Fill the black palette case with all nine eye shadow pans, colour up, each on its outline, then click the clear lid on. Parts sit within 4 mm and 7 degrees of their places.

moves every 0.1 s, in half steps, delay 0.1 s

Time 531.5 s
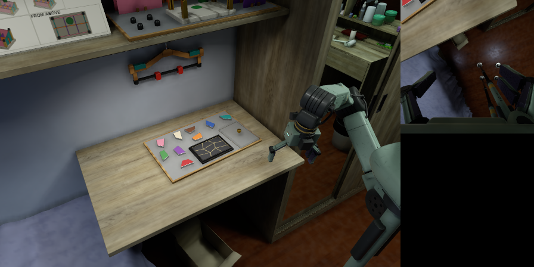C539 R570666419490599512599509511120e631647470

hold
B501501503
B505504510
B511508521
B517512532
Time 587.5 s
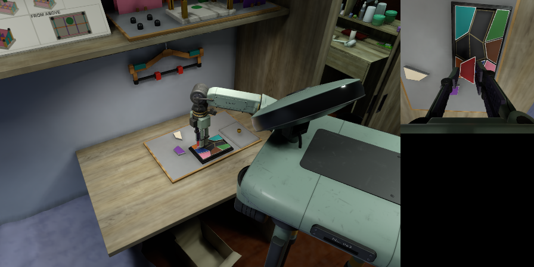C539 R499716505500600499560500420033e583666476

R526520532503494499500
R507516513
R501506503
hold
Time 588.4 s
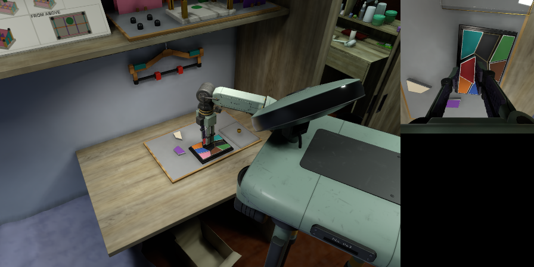C539 R504720511500600500563500422033e586669475

R500512500
R500512500
R499512502
R496510503
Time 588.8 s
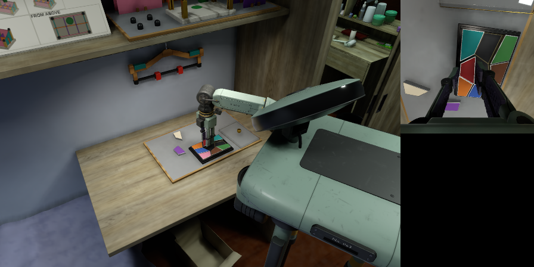C539 R504722511500600500563500422033e586670475

R496506503
hold
hold
R500500500500500500510
R500500500500500500507
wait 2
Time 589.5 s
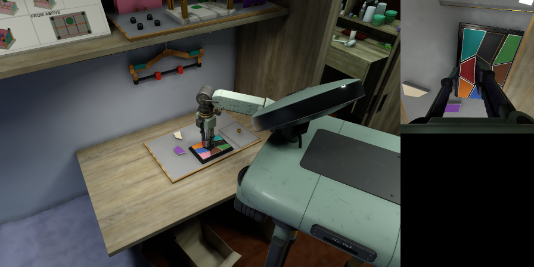C539 R504723511500600500563500422033e586671476

hold
hold
hold
hold
R500478500
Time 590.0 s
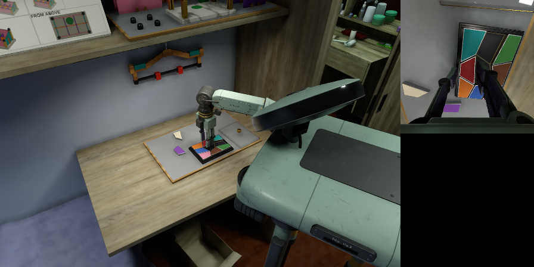C539 R504723511500600500563500422040e586671476

R496458498502494501500
R480456490507470504503
R464468479512444506500
R453482473519426507500e496518507
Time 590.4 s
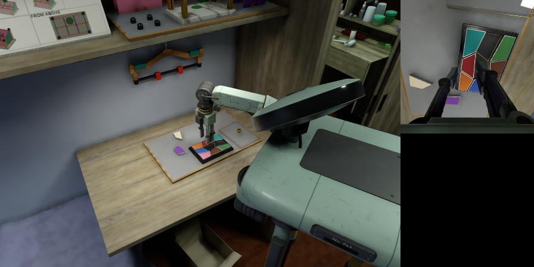C539 R502717510499600502569502428040e585668475

R450494470521418507500
R449500469525418504500
R448500471527420500503
R448500471529420497500
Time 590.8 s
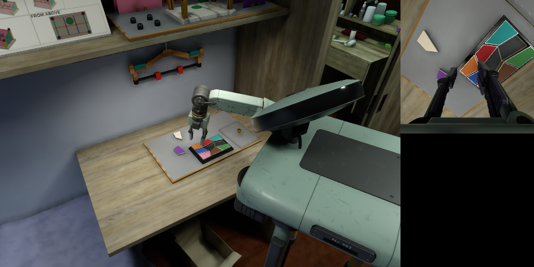C539 R492714504490598515597513479043e585672477

R450502470530422495500
R450500470531424493500
R455500474529430492500
R465500480523448494500
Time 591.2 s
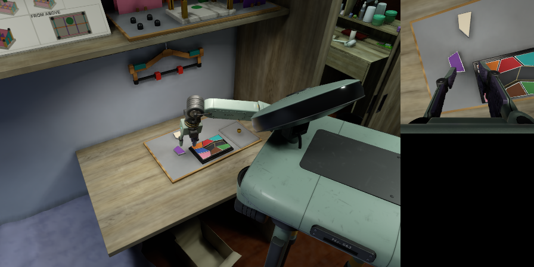C539 R481715498481594528592507538046e581673479

R478500486516466495503
R489500494508484497500
R496500498
R500500500500500500500
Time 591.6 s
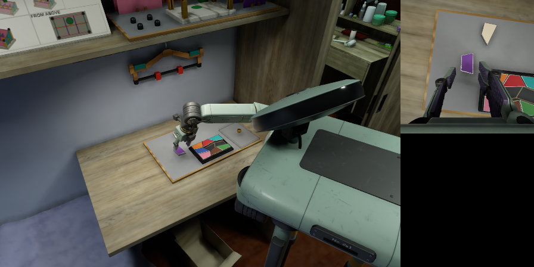C539 R475714495476591534578497563049e579673480

R500500500
hold
hold
R497506505490500493500
R492514512477500484500
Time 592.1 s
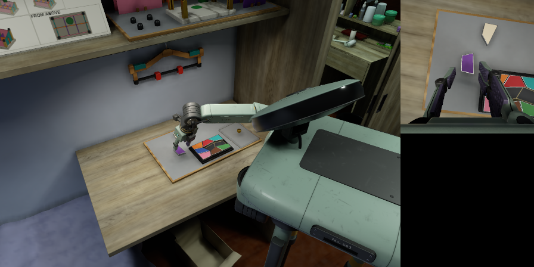C539 R475715495476591533578497563049e579673480

R484524521465500475500
R481530524458498469500
R484532521464498474500
R488534514475500483500
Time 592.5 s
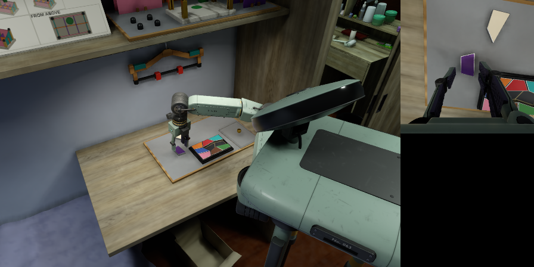C539 R472720499494600508577499564049e566673484

R496530507488500492500
R499524502497500496482
R500514500
hold
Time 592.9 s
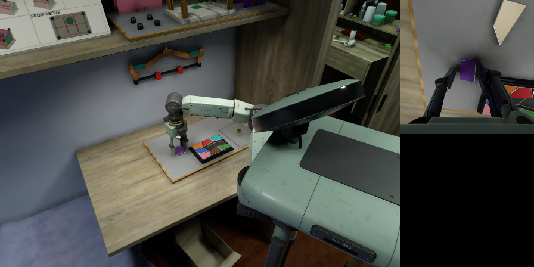C539 R471726500501600500577500564048e559676487

hold
hold
R500500500500500500494
hold
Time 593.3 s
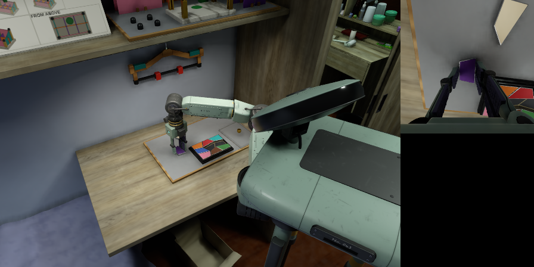C539 R471726500500600500577500564035e559676487

hold
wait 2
R502476501500502500500
R506456501500508500500
R529454506500532500500
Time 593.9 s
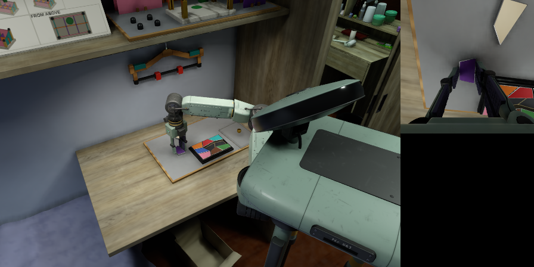C539 R471724501501600500577500564035e559675487

R553466512500558500500
R568482513499576502500e562486480
R574492514500584500500
R578498515500586500500
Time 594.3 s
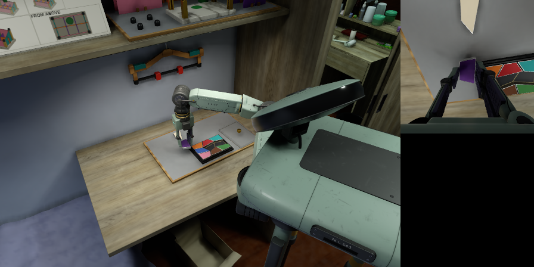C539 R481717502500600500595500531035e568670483

R575498516498586499500
R575498516498586499500
R575498516500586500500
R578498516501588498500
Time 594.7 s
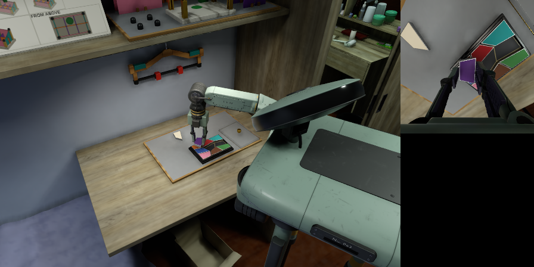C539 R497716506500600500595500467035e582666476

R578498516499588497500
R571500515498582499500e544488462
R565502514500574500500e545518474
R547512509500552500500e534528486
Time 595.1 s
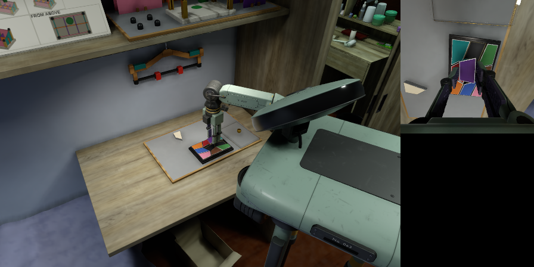C539 R513716509500600500557500418035e593662467

R525520504501528498500e518520496
R508516502501512498500e505506498
R502506501
hold
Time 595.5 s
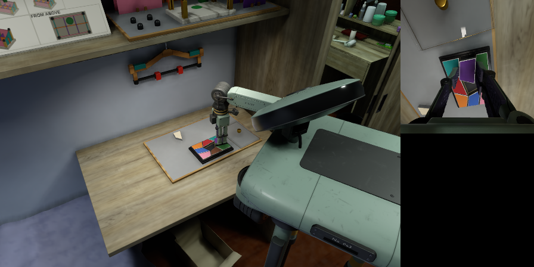C539 R520719510500600500533500406035e598666465

hold
R499502502
R499504502
R500508500
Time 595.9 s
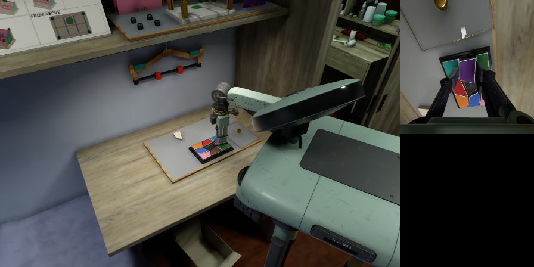C539 R520720510500600500533500406035e598666465

R500510500
R500510500
R500510500
R502506501
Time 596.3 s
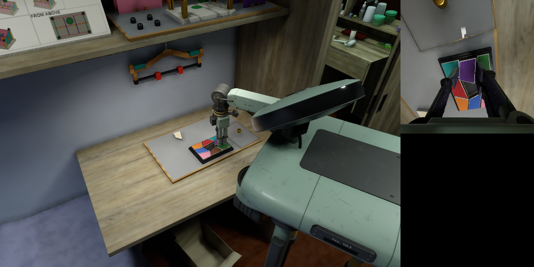C539 R520721511500600500533500406035e598667466

R504504502
hold
hold
hold
R500500500500500500510
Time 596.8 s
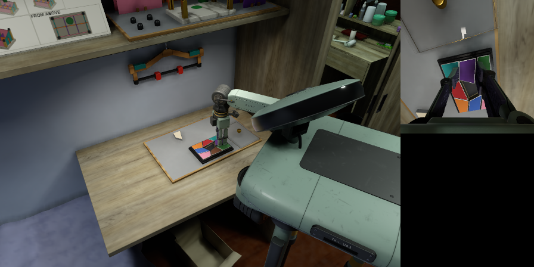C539 R520722511500600500533500406035e598668466

R500500500500500500507
hold
hold
hold
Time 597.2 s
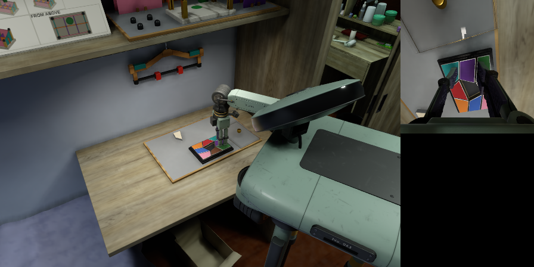C539 R520722511500600500533500406042e598668466

hold
R498478499500498500500
R493460501502492501500
R467460508507472504503
R441476514515450506500
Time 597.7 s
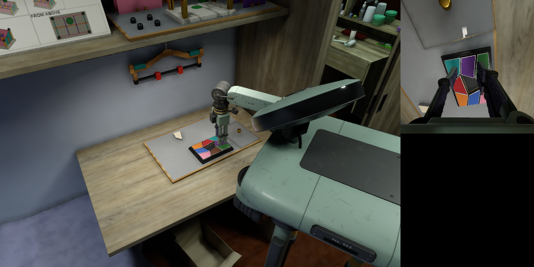C539 R519717511499600501538502408042e598666465

R421488518521434507500
R414496518525426504500
R410500521529424501500
R406502521531422500503
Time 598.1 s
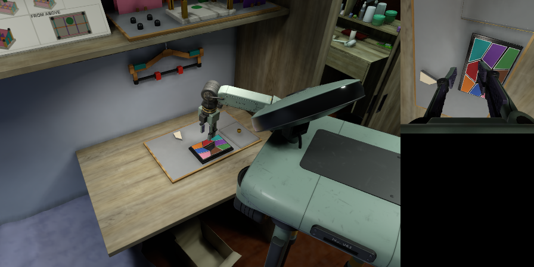C539 R502715515492599515577516438045e591667471

R408500522531424496500
R408500520532426494500
R414500518533432492500
R425502518531440492500
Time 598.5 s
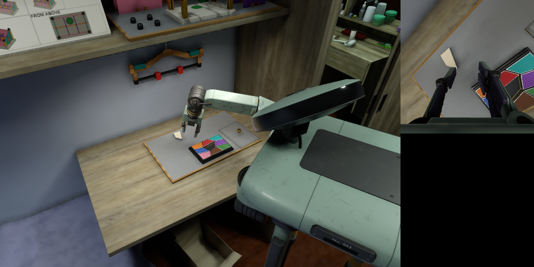C539 R482715519483594530598520492048e581670478

R448500514524456492500
R464500508516472495500
R484500505508488497500
hold
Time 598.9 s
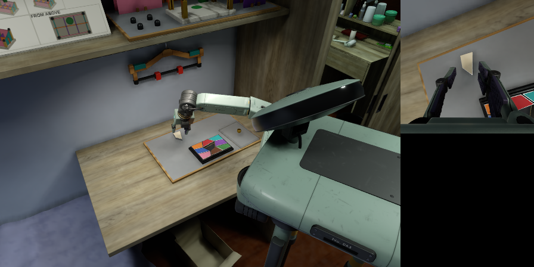C539 R472715522478590539596514523048e574670481

hold
hold
hold
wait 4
R496508507489500494500
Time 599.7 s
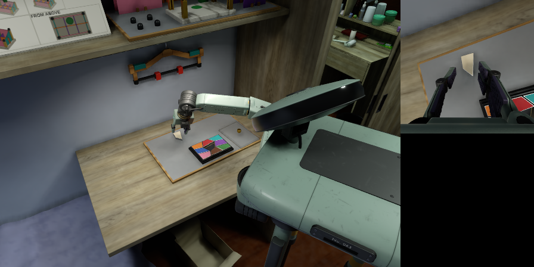C539 R472715522478589539596514524048e574670481

R492514516475500487500
R487522525460500477500
R483528529452498471500
R484530523458498476500
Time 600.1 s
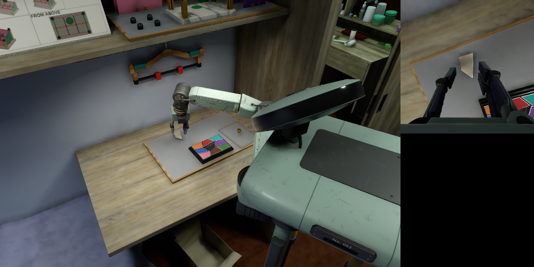C539 R470718526489598518597507521048e564671484

R489532517471500483500
R498528508487502491500
R499524502497500496484
R500516500
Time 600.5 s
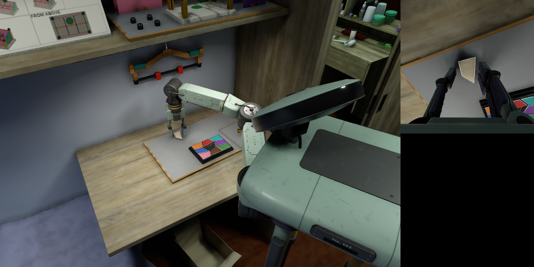C539 R468725529500600499598500521048e548674488

hold
hold
hold
hold
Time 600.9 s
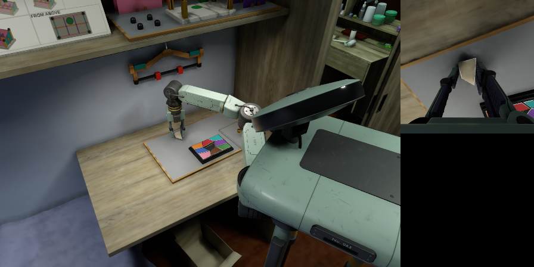C539 R468726529500600500598500522035e548675488

R500498500500500500494
hold
hold
hold
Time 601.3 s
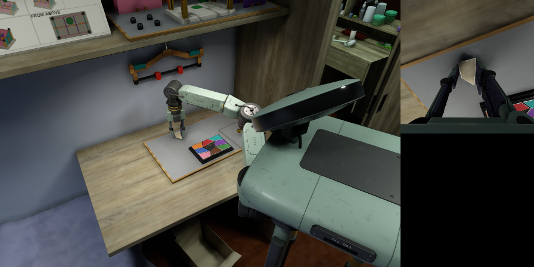C539 R468726529500600500598500522035e548675488

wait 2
R502476501
R506454497500492500500
R523454485500464500500
R546468472500436500500
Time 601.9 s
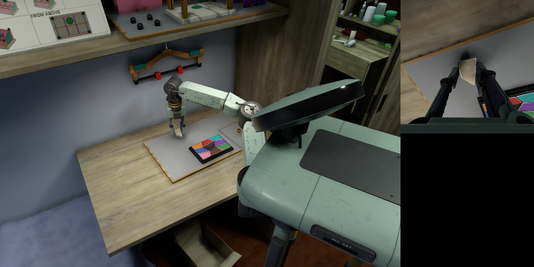C539 R469720528500600500596500527035e548673487

R559482465498418499500
R561492462498414499500e567516492
R561500462498410499500
R562500462498408499500e570502482
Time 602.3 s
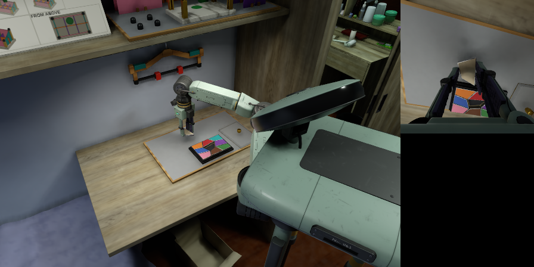C539 R481716520500600501564499576035e561673486

R565498462498408499500e569488475
R564498459498410499500e567496474
R564500459498408499500e566504473
R563500461498408499500e564494468
